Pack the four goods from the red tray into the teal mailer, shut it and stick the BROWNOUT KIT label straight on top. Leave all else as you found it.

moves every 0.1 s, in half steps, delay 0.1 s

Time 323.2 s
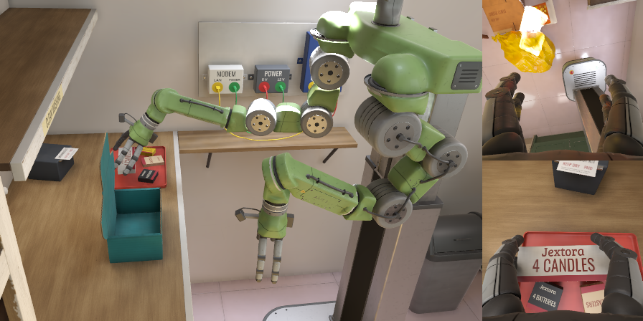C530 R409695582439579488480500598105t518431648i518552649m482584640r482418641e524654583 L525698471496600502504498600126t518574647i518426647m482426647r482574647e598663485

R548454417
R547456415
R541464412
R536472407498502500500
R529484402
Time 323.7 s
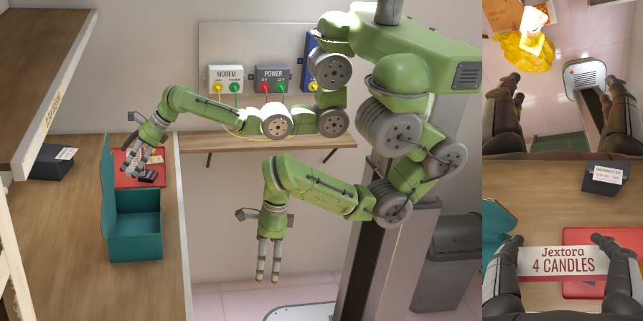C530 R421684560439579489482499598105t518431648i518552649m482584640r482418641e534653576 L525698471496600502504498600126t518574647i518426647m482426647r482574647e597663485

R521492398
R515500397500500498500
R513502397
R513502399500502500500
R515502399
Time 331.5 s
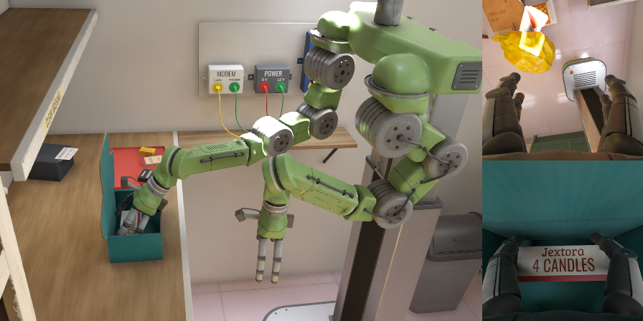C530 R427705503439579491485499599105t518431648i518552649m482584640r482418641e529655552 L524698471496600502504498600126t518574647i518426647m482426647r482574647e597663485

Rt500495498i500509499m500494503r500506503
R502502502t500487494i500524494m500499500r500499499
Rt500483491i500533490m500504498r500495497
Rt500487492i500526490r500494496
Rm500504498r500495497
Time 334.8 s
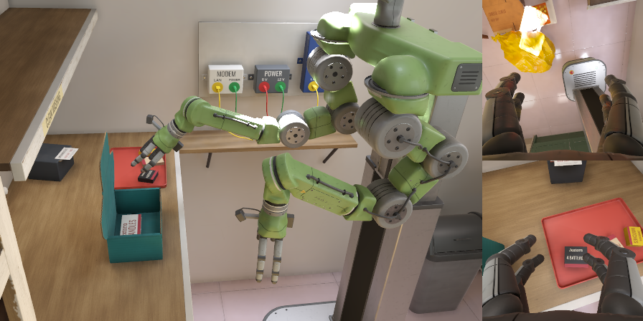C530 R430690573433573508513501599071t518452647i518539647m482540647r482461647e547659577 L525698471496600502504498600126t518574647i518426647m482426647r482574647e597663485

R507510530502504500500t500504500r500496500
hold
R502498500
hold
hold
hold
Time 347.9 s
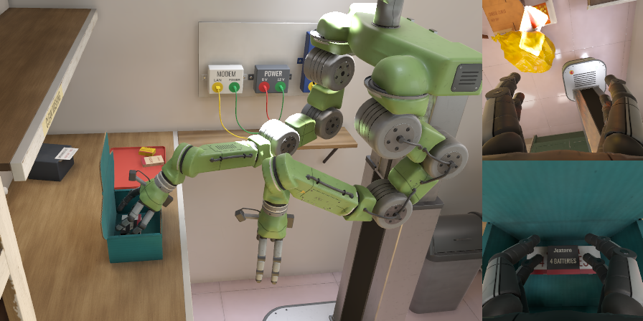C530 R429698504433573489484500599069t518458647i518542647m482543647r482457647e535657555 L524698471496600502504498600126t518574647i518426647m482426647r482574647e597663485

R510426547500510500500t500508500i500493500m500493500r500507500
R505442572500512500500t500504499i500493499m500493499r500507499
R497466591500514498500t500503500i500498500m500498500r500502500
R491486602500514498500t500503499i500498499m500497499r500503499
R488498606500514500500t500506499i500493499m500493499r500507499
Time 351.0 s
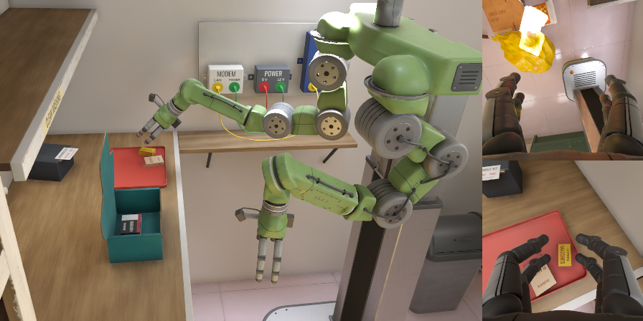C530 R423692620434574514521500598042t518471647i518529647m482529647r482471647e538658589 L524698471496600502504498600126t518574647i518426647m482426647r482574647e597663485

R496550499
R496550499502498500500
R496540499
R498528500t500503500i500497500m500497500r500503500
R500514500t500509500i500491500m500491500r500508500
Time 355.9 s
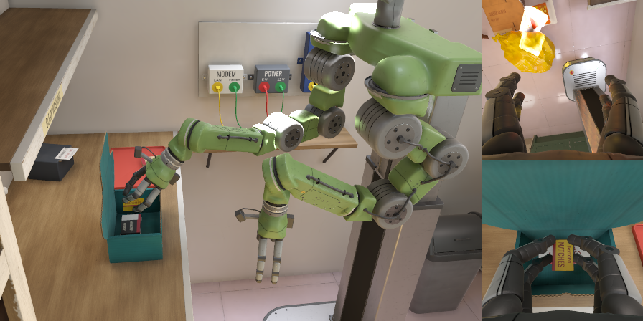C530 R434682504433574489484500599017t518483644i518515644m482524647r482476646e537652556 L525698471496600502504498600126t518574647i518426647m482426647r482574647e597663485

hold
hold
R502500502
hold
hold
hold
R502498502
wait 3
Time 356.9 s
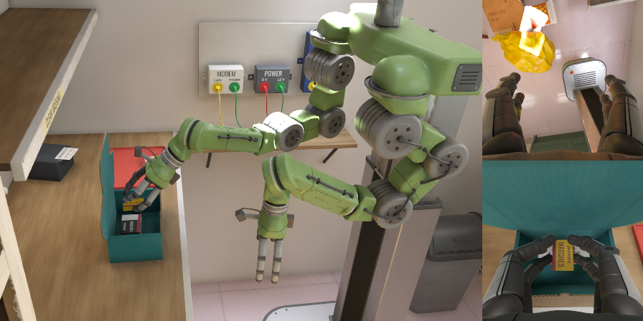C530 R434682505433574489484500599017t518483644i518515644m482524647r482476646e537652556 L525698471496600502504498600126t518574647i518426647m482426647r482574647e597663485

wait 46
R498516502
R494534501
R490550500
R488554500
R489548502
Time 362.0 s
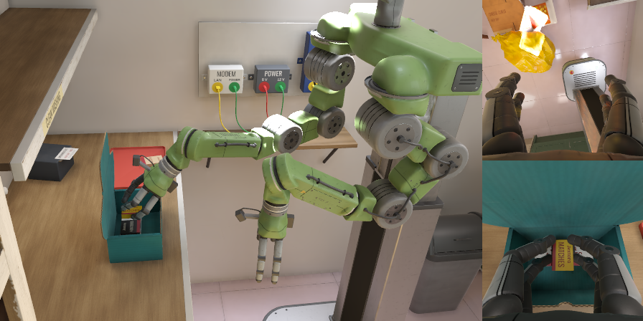C530 R432690504434574489484500599017t518483644i518515644m482524647r482476646e536654556 L525698471496600502504498600126t518574647i518426647m482426647r482574647e597663485

R496538501
R500524502
R502516502m500491497
R502506502t500496501i500504501m500495498r500505498
R502502500t500490502i500511502m500503500r500498500
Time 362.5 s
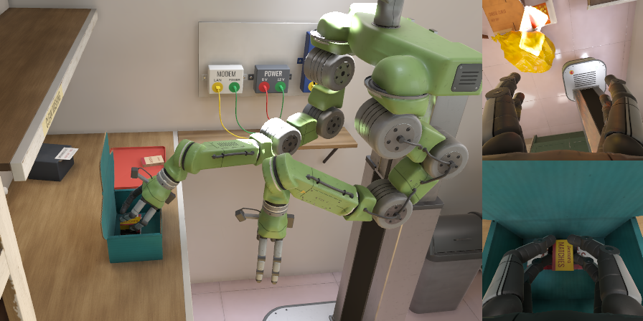C530 R431698504433574489484500599017t518482644i518515644m482523646r482476646e536657556 L525698471496600502504498600126t518574647i518426647m482426647r482574647e597663485

R502500500t500487502i500516502m500508500r500493500
Rt500490501m500508500r500492500
Ri500508501
Rr500497500
hold
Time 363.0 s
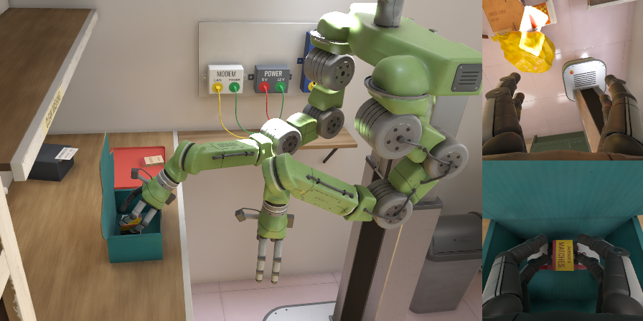C530 R431698504433574489484500599047t518468646i518532646m482532646r482468646e536657556 L525698471496600502504498600126t518574647i518426647m482426647r482574647e597663485

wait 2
R504480503
R505460505t500497500i500503500m500503500r500497500
R505436515500498502500t500493500i500507500m500507500r500493500
R504426533499494504500m500506500
R498440565499492504500
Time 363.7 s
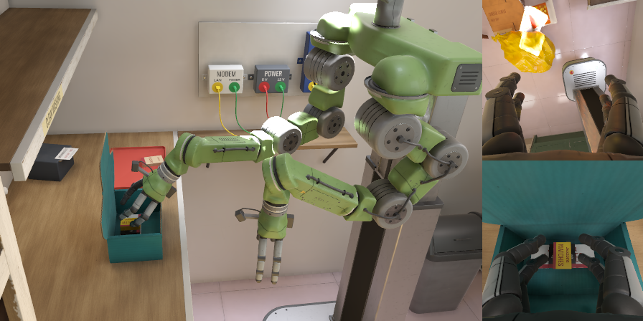C530 R432691506433573488483500599053t518465646i518535647m482535646r482465646e536655557 L524698471496600502504498600126t518574647i518426647m482426647r482574647e597663485

R493466592499494504500
R490488608499494506500
R489494610499494506500
R489498610499494504500
R491498610499494504500
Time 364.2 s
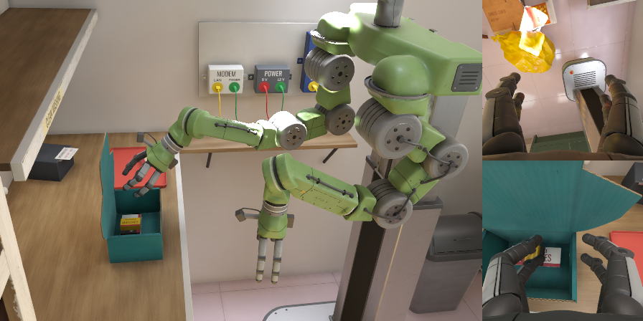C530 R430682528431570483477500597061t518462646i518539647m482539646r482461646e542657568 L525698471496600502504498600126t518574647i518426647m482426647r482574647e597663485

R495504611499494504500
R498506609499494504500
R500510608499496504500
R502514608501496504500
R506520609
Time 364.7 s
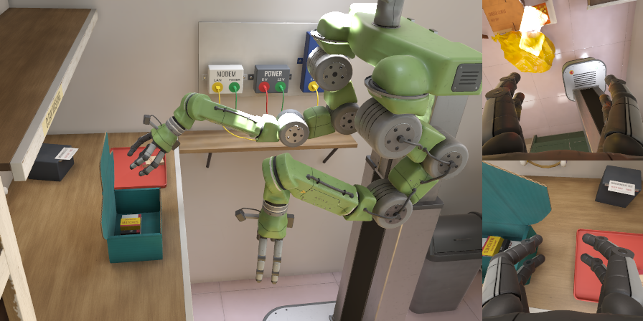C530 R428683557429568478471501596061t518462646i518539647m482539646r482461646e547659578 L525698471496600502504498600126t518574647i518426647m482426647r482574647e597663485

R508520607499498504500
R509518605499496504500
R508518607
R506518609500496502500
R507518603500496502500
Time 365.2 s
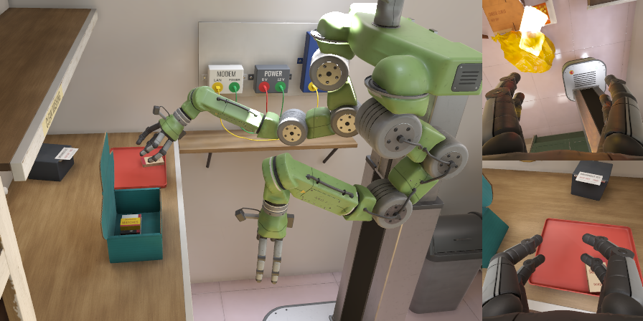C530 R429688585428565476468500595061t518462646i518539647m482539646r482461646e548661584 L524698471496600502504498600126t518574647i518426647m482426647r482574647e597663485

R506514585
R507510562502500502500
R504504533
hold
R502498498500500500500
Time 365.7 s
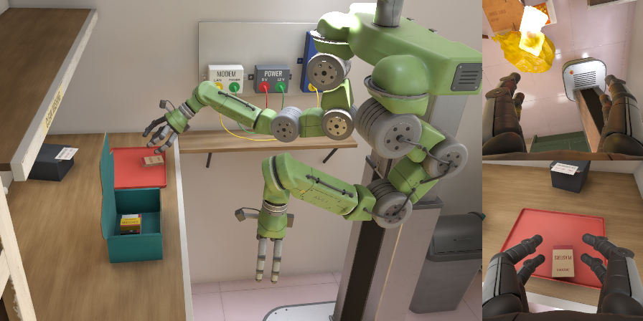C530 R430692605428564474466500594061t518462646i518539647m482539646r482461646e546662590 L524698471496600502504498600126t518574647i518426647m482426647r482574647e597663485

hold
hold
hold
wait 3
R503498496
hold
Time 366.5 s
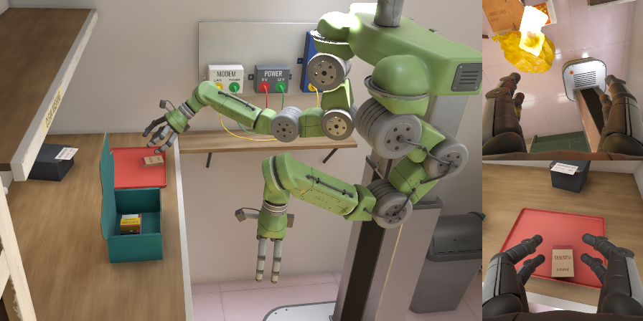C530 R430692605428564474466500594061t518462646i518539647m482539646r482461646e545662590 L524698471496600502504498600126t518574647i518426647m482426647r482574647e597663485

hold
hold
R498516498
R495534495
R493548495
R495552495500502500500
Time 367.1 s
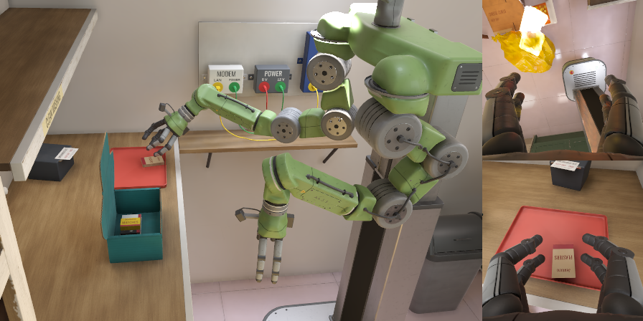C530 R430696604428564474466500594061t518462646i518539647m482539646r482461646e545663590 L525698471496600502504498600126t518574647i518426647m482426647r482574647e597663485

R496542497
R498528498t500503500i500497500m500497500r500503500
R500514498t500508500i500492500m500492500r500508500
Rt500512500i500488500m500488500r500512500
R502500500t500512500i500488500m500488500r500512500
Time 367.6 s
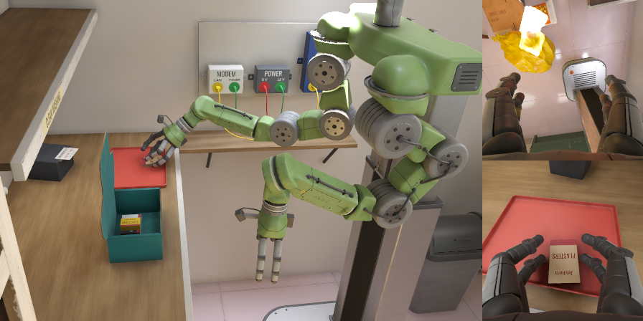C530 R428706603428564474467500594055t518465646i518536647m482536646r482464646e545666590 L524698471496600502504498600126t518574647i518426647m482426647r482574647e597663485

R502500500t500512500i500488500m500492500r500507500
Rt500512500i500488500m500501500r500499500
Rt500500499i500498499m500496499r500504499
Rt500500499i500497498m500490498r500510498
Rt500500498i500496497m500487497r500513497
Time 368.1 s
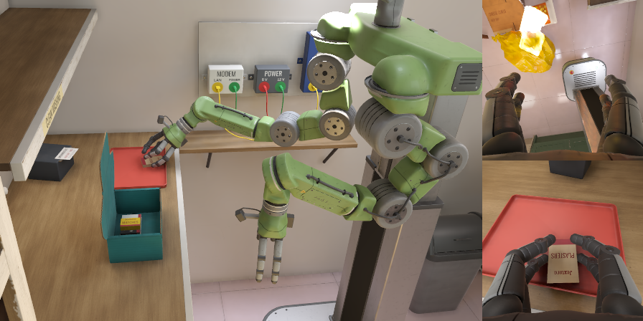C530 R428706603428564475467500594022t518482646i518519647m482531647r482468647e545666590 L525698471496600502504498600126t518574647i518426647m482426647r482574647e597663485

hold
Ri500497499
Ri500499500
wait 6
R502488498
R503474496
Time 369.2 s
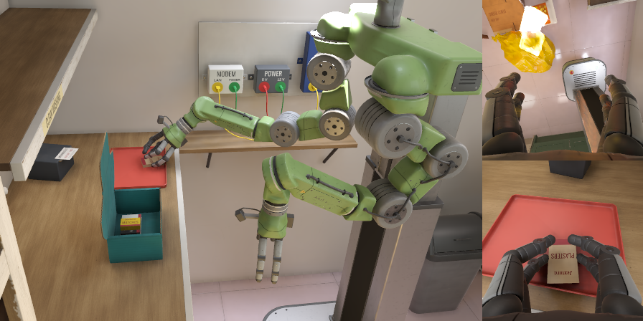C530 R428706603428564475467500594018t518482644i518516644m482530647r482469646e545666590 L524698471496600502504498600126t518574647i518426647m482426647r482574647e597663485

R500458478
R501452451
R500452425
R499458406
R499462398
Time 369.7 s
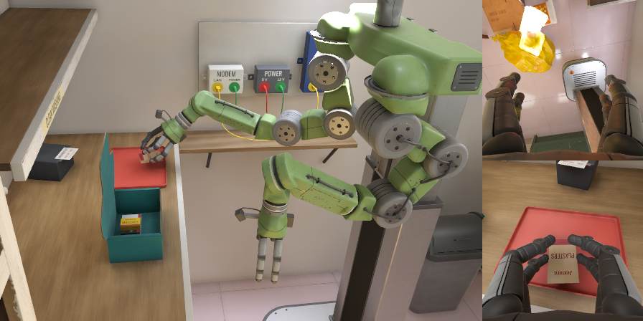C530 R428697594428564475467500594018t518482644i518516644m482530647r482469646e546664587 L524698471496600502504499600126t518574647i518426647m482426647r482574647e597663485

R499464398500502500500
R499464398
R499462398
R501464398
R501466398
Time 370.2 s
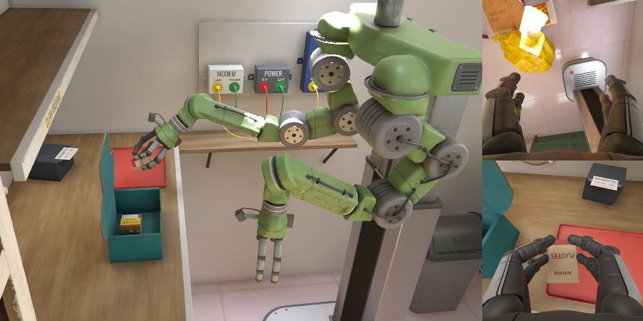C530 R427687567427564476468500595018t518482644i518516644m482530647r482469646e548661580 L524698471496600502504498600126t518574647i518426647m482426647r482574647e597663485

R503472397
R507476396
R511486396500502500500
R514492395
R516498393
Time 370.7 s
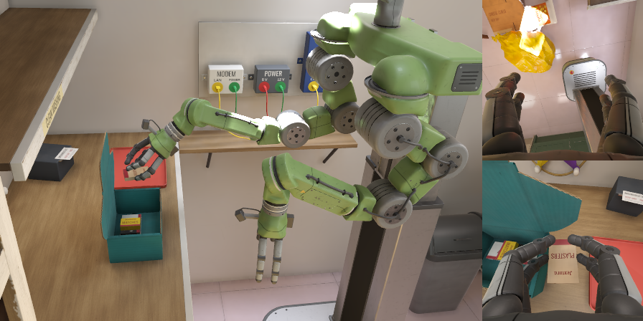C530 R428681540427565477469499595018t518482644i518516644m482530647r482469646e546658574 L524698471496600502504498600126t518574647i518426647m482426647r482574647e597663485

R518502395
R518502395
R517500397498500502500
R516500417
R511500441
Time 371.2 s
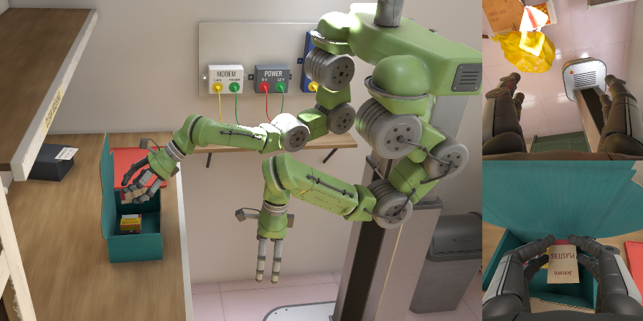C530 R432681512427564477470500595018t518482644i518516644m482530647r482469646e543657564 L525698471496600502504498600126t518574647i518426647m482426647r482574647e597663485

R508498469500500500500
hold
hold
hold
hold
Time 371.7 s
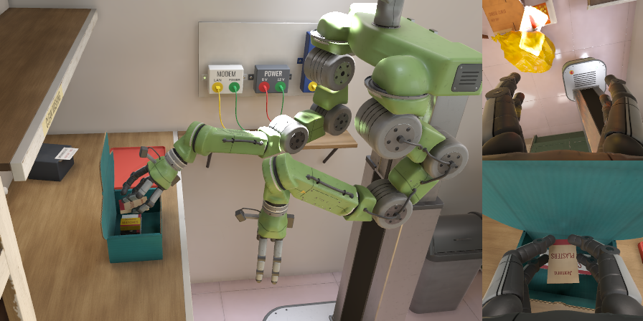C530 R433681504427564477470500595018t518482644i518516644m482530647r482469646e542656561 L525698471496600502504498600126t518574647i518426647m482426647r482574647e597663485

hold
R500500502
hold
hold
R502498502
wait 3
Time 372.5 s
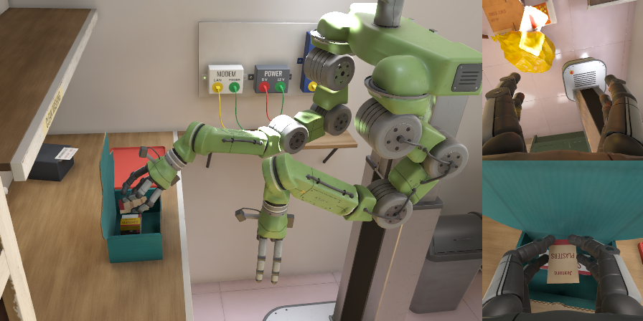C530 R433682504427564477470500595018t518482644i518516644m482530647r482469646e541656561 L525698471496600502504498600126t518574647i518426647m482426647r482574647e597663485

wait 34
R496518501
R488538500
R486550499
R490546500
R496536501
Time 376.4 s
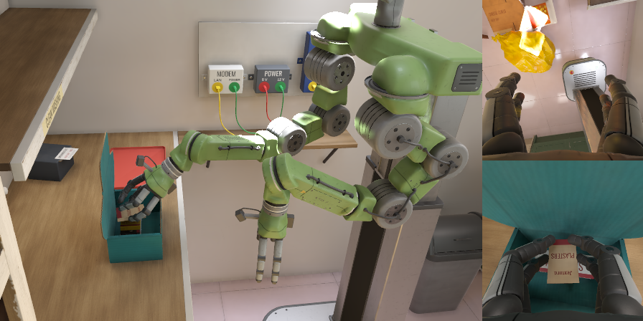C530 R430690504427564477470500595018t518482644i518516644m482530647r482469646e540658561 L524698471496600502504498600126t518574647i518426647m482426647r482574647e597663485

R500520500r500511498
R502510500t500495501i500506501m500493498r500507499
Rt500486502i500516503m500502500r500498500
Rt500481502i500521502m500508500r500493500
Rt500485501i500517501m500509500r500492500
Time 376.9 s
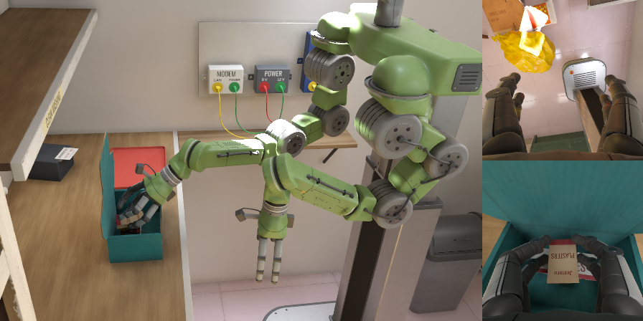C530 R430694504427564477470500595037t518472646i518525646m482532647r482468647e540660560 L525698471496600502504498600126t518574647i518426647m482426647r482574647e597663485

hold
Rm500503500r500497500
hold
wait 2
R509480506500498500500t500505500i500495500m500495500r500505500 L499498482491492502500t500494500i500506500m500506500r500494500
R517460509500494500500 L496496458481484505500t500489500i500511500m500511500r500489500
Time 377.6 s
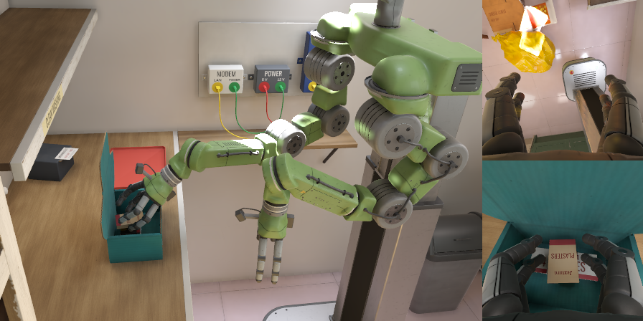C530 R430694504427564477470500595061t518461646i518538646m482539647r482461647e540660560 L525698471496600502504498600126t518574647i518426647m482426647r482574647e597663485

R517448515498488500500t500505500m500495500r500505500 L491490429468474506500t500489500i500512500m500512500r500488500
R517448519500484500500i500496500m500495500r500504500 L485484406455466510500t500491500i500511500m500511500r500489500
R511446527500482500500t500507499i500490499m500490499r500510499 L483476397451462513500t500494500i500511500m500511500r500489500
R508446532500480500500t500501500i500499500m500499500r500501500 L481468397450464517500t500495500i500511500m500511500r500489500
R501454537500476498500t500499500i500502500m500502500 L480456399451464521500t500495500i500511500m500511500r500489500
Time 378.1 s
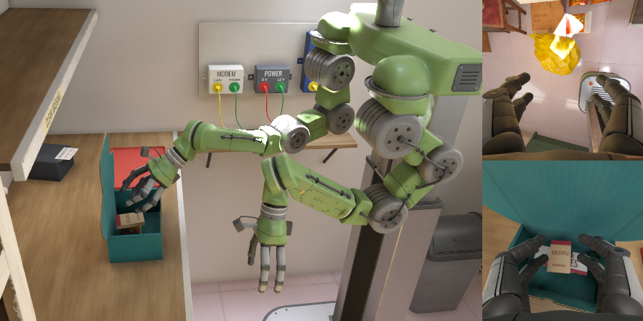C530 R434682508430564469459500591046t518468646i518531646m482531647r482469646e543658565 L521695451492595471479527594100t518559647i518443647m482443647r482557647e594667484

R497464538500476500500 L482448403450466525500t500493500i500511500m500511500r500489500
R494468542500476500500 L480438411450470529500t500492500i500511500m500511500r500489500
R494470542500474500500r500499500 L477430416449474533500t500491500i500511500m500511500r500488500
R492466541500474500500 L476422422451476535500t500491500i500510500m500510500r500490500
R492468541500476498500 L475414428450478537500t500491500i500505500m500505500r500495500
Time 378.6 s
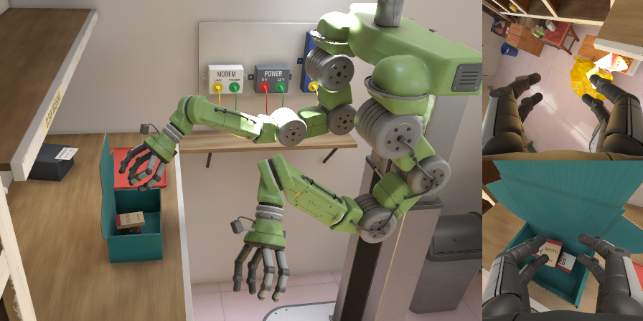C530 R433672517438564454440500580049t518468646i518532646m482532646r482468647e541654570 L515680424486571431445553565073t518548647i518460647m482460647r482540647e589674483

R492466541500476500500 L473408438452484540500t500492500i500504500m500504500r500496500
R493470539500474500500 L471404448451488542500t500498500r500498500
R493468539500474500500 L469398458453494544500t500492499i500516497m500516497r500484497
R493468539500476498500 L465396469453500542500t500498500i500501500m500501500r500499500
R492468541500476500500 L461394480455506542500t500498500i500499500m500499500r500501500
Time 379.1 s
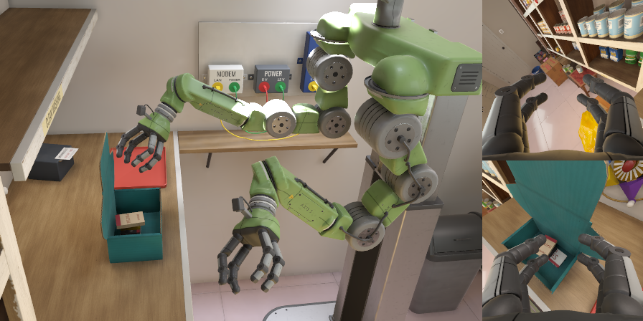C530 R431664527451564441423500564049t518468646i518532646m482533646r482467647e534649575 L508655408479531407419549534052t518537647i518469646m482469646r482530646e582679482

R491470539500476500500 L457394492457512543500t500498500i500493501m500493501r500507501
R476478528500478500500 L448398505460518541500
R461486515500480500500 L440404515462526538500i500498500m500498500
R457492504500486500500 L430416526465534532500
R459496500500492500500 L424424535469540527500
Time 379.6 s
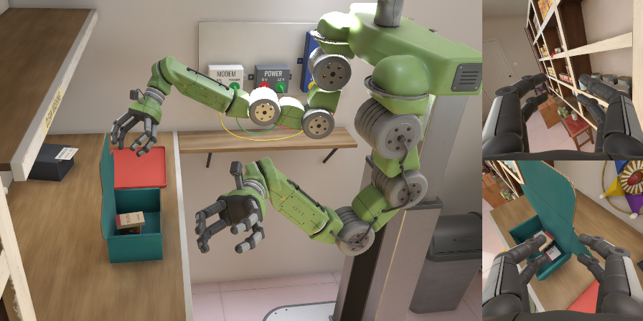C530 R425658535464564432412500547049t518468646i518532646m482533646r482467647e521641579 L494627407465487407409528530050t518533647i518467647m482467647r482533647e576682480

R465502493500496500500e456500498 L420436546474544521500e491500496
R471504491 L419442554476548518500
R485504491 L419452562481552515500
R496500497 L422456569481554513500
L424462577482556511500e481490492
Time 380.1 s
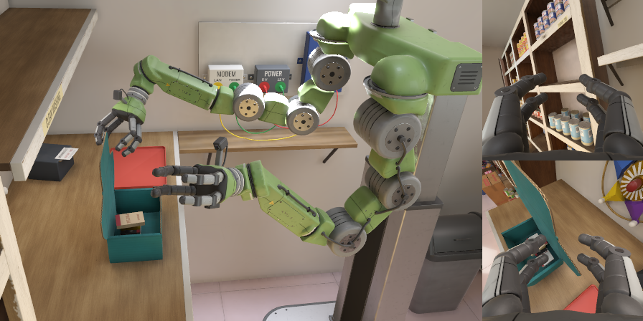C530 R416659534467564431410501543049t518468646i518532646m482533646r482467647e511639579 L472611419439460432422521558050t518533647i518467647m482467647r482533647e571681478

L432466581484556509500e483482493
L453474566488544508500
L473482548491532504500
L480490539491526502500
L483488537493524505500
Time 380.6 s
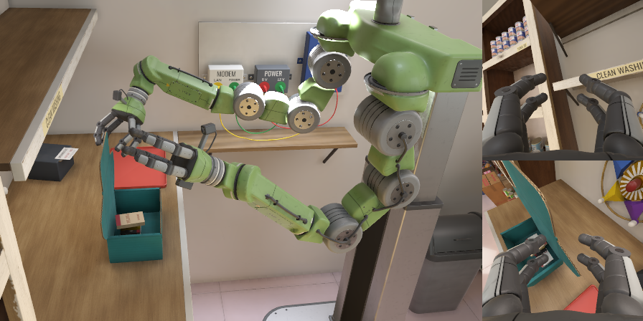C530 R416659534467564431410500543049t518468646i518532646m482533646r482467647e512638579 L456603437421449466449524582050t518533647i518467647m482467647r482533647e568676477

L485488536495522505500
L486484544493526505500
L483478560489534506500e498448498
L479478569487540506500e479482492
L481482578485548503500e468494488
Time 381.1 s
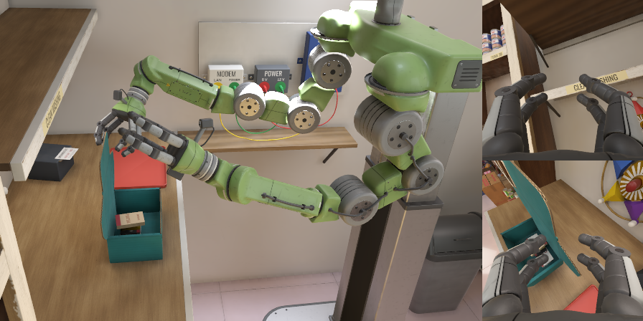C530 R417658534467564431410500543049t518468646i518532646m482533646r482467647e512639579 L452599449418443489468528590050t518533647i518467647m482467647r482533647e573657478

L487482589483556503500e466492485
Re498498500 L492492596480560498500e459500482
L496502597477560492500
L498520587477556483500
L496538577474552475500
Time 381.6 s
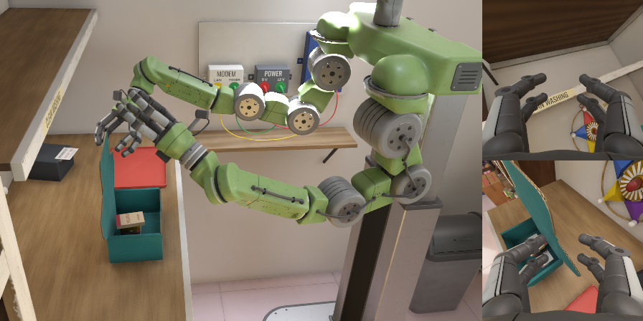C530 R416659534467564431410500544049t518468646i518532646m482533646r482467647e512639579 L448597473424446536513542590050t518533647i518467647m482467647r482533647e565656475

L491556559474544463500
L488570543476536453500
L485580524477526447500
L486586512476520445500
L489586496476512443500
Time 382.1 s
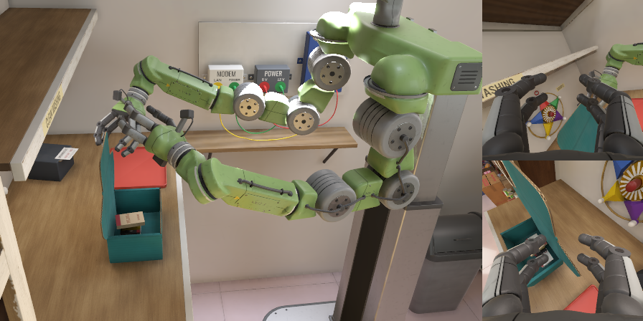C530 R416659534467564431410500544049t518468646i518532646m482533646r482467647e512638579 L445615489431482570558544568050t518533647i518467647m482467647r482533647e557649471

L491586482477504441500
L496584469477498439500
L500580457477492441500
L504574446478484443500
L508570438478480443500
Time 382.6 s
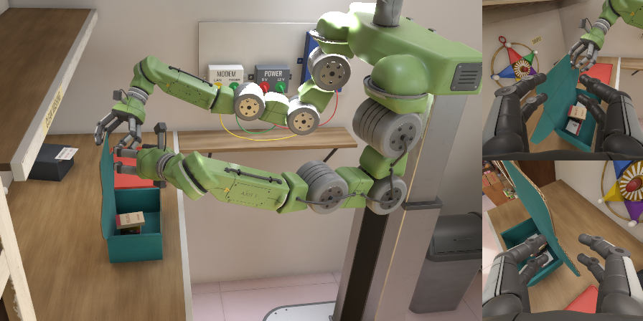C530 R416659534467564431410500544049t518468646i518532646m482533646r482467647e512638579 L443639483438532571578519560050t518533647i518467647m482467647r482533647e550641467

L509556441481480452500
L509538453484484464500
L492524478490490480500
L469518504
L446516516498498498500
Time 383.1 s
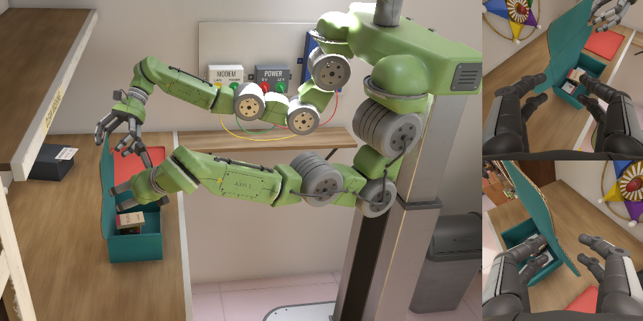C530 R416658533467564431410500543049t518468646i518532646m482533646r482467647e512638579 L444653469446563556572500569050t518533647i518467647m482467647r482533647e546634464

L432516514
L433514510
L448512506
L469506504
hold
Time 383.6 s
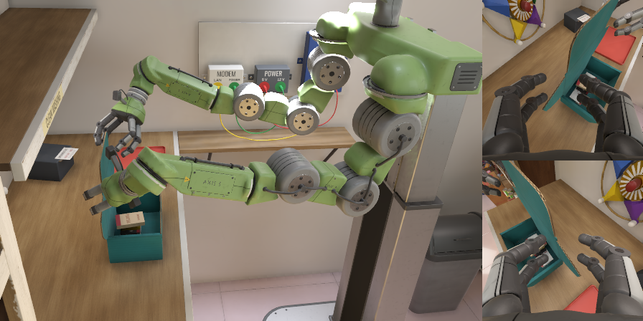C530 R416659533467564431410500544049t518468646i518532646m482533646r482467647e512639579 L428658472447565555572499570050t518533647i518467647m482467647r482533647e533632463

hold
hold
hold
hold
hold
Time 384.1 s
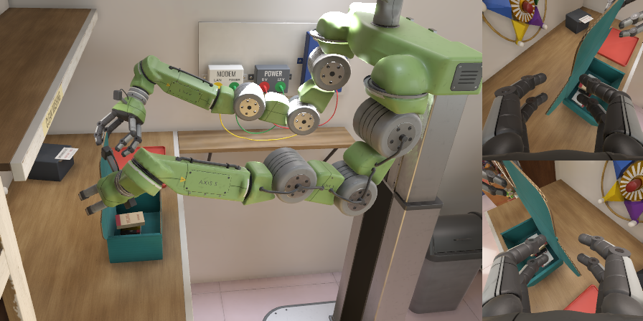C530 R416658534467564431410500543049t518468646i518532646m482533646r482467647e512639579 L426658472447564555571500570050t518533647i518467647m482467647r482533647e532632463

hold
hold
L506496499
R504498499
hold
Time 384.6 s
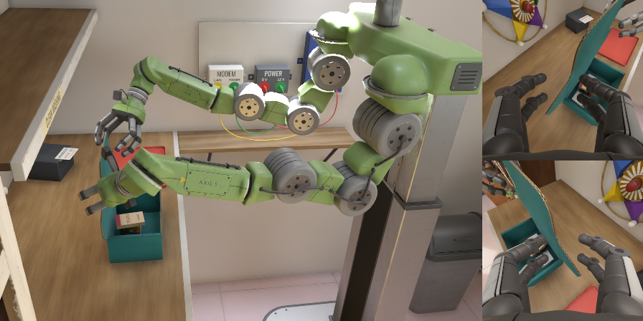C530 R416658534467564431410500543049t518468646i518532646m482533646r482467647e512638579 L426658472446564555571500570050t518533647i518467647m482467647r482533647e532632463

hold
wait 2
L502498502
Re496496499 Le494508499
hold
hold
